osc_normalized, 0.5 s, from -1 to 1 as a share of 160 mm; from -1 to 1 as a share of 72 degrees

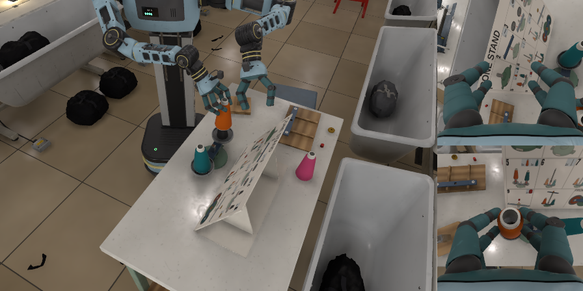R 502 274 207, 29 61 -74, 90 -44 0, 26, tips 18 -21 131, 19 21 131, -19 26 131, -19 -26 131. L 602 381 310, 66 17 -73, -18 -91 -38, 66, tips 19 41 131, 19 -41 131, -19 -41 131, -19 41 131. Base. Camera 1357 250 942, -67 1 -74, -2 100 3

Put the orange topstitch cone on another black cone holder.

[-0.009, -0.006, -0.073, 0.003, 0.002, 0.000, 0.81, 0.000, 0.000, 0.000, 0.000, 0.000, 0.000, 0.000, 0.000, 0.000, 0.000, 0.000, -0.006, 0.000, 0.000, 0.000, 0.000, 0.000, 0.000, -0.18, 0.000, 0.000, 0.000, 0.000, 0.000, 0.000, 0.000, 0.000, 0.000, 0.000, 0.000, 0.000, 0.000, 0.000, 0.000]
